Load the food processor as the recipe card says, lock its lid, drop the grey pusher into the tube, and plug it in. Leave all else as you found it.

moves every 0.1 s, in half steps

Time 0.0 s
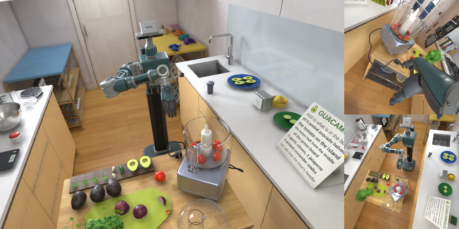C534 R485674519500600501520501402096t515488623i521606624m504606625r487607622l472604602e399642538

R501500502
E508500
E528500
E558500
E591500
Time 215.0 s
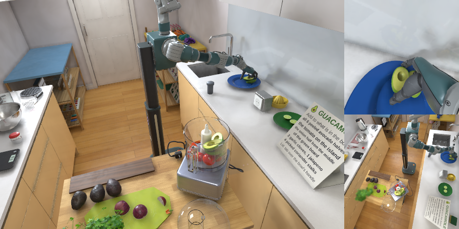C534 R646712685507598521600494495096t515489623i523603625m506606625r490541566l479539560e568641614

Rm499499501
Rt500502501i500498501m499496501
Rt500508501i500493500m500491500
Rt500512501i500489500m500488500
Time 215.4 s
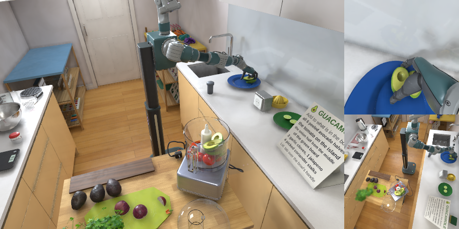C534 R646712685507598520600494495096t515491624i523600626m507605625r490541566l479539560e568641614

Rt500512500i501491499m499487500
Rt500502501i500501500m499498501
Rt500502501i500497501m499499501r500500499l500500499
Rt500508502i499492502m500496502r500500497l501500497
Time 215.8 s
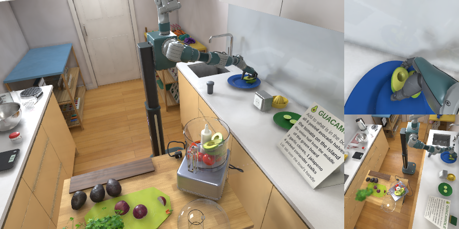C534 R646712685507598521600494495085t515497625i524595626m507598625r490541566l479539559e568641614

Rt500515502m500492501
Ri499494501r500500497l501501497
Ri499492500m499492500r500500497l501500497
R493502501t501511501i499490501m499492501r500500497l500500498
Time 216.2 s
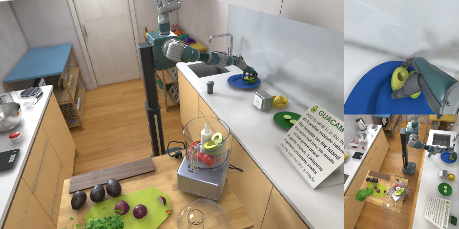C534 R646712684507598520600494495079t514501626i523595626m507596625r490541562l479540555e568641614

R493486501t501511501i500490501m499492501r500500497l500500498
R493468501t501512501i500490501m499492501r500500497l500500498
R496456498
R496460498t501514500r499501498l500501498
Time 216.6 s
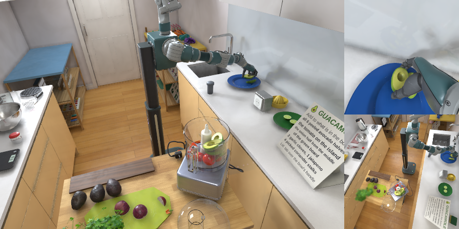C534 R646706684506598521600495495077t515501626i523592626m506593626r491540558l479539553e570638611

R496474501
R496490501
Rt500514500i500491500m500493499r500501498l500501499
hold
hold
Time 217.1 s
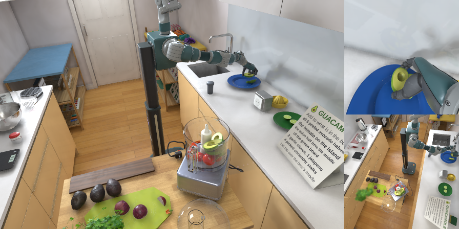C534 R646704684505598521600496495075t515502625i524591626m507592625r490542556l478541551e571637610

hold
R496494498
R493468495500502500500e510478490
R490442485500504500500
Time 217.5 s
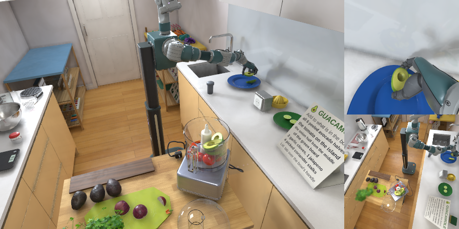C534 R645702684505598521600496494075t515502625i524591626m507592625r490542556l478541551e572635608

R478430453499512498500
R465436421498520501500
R455448395498524501500
R449460385497526502500e511476392
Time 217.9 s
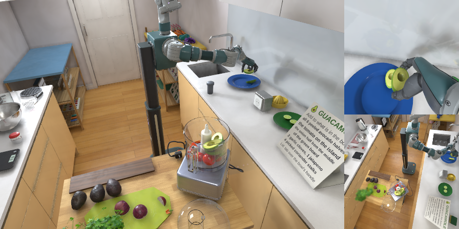C534 R639689669508598519598495482075t515502625i524591626m507592625r490542556l478541551e577629589

R445468383497528502500e503478398
R446468384497528502500e496480406
R448470383495528504500e489482406
R448468383495530504500e483482408
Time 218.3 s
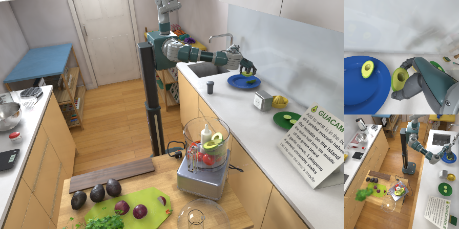C534 R626682640511598515591496460075t515502625i524591626m507592625r490542556l478541551e576624567

R447468381495530504500e477484411
R447468381497528502500e471484408
R449468382498528504500e466482412
R449470382497528505500e459482410
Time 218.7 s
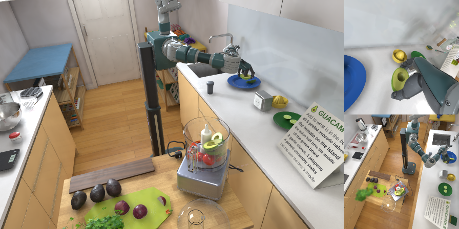C534 R615675615512599511581497441075t515502625i524591626m507592625r490542556l478541551e570620547

R447470381497528505500e453482415
R447468381497530502500
R448466380497530502500
R448468380498530504500
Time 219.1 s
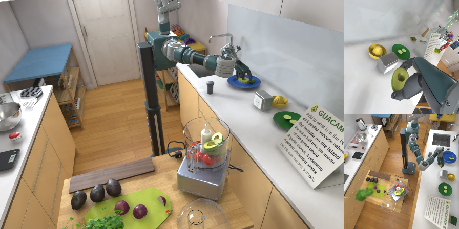C534 R604668589512599507567497426075t515502625i524591626m507592625r490542556l478541551e559617529

R449468382498528504500
R449468382497528505500
R448468380497530505500
R447468381498530504500
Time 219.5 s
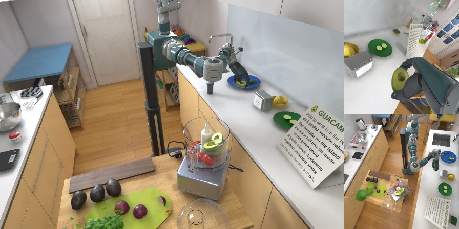C534 R595663566511599504552498415075t515502625i524591626m507592625r490542556l478541551e541613513

R447468381497528502500
R447468381497528502500
R449468382498528504500
R449468382498528504500e390496468
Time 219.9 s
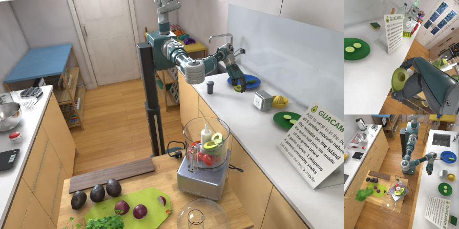C534 R583656541509600502533498406075t515502625i524591626m507592625r490542556l478541551e517610502

R448466383500530503500e393504478
R448468383500530503500e396494488
R448470383498528504500e401466494
R448470383498528504500e407442502
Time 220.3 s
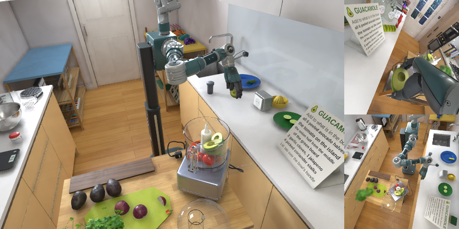C534 R571649512506600500510499400075t515502625i524591626m507592625r490542556l478541551e495607499

R448468383500528503500e416434510
R449466382500528503500e430454512
R449466382500528503500
R451472383500528503500
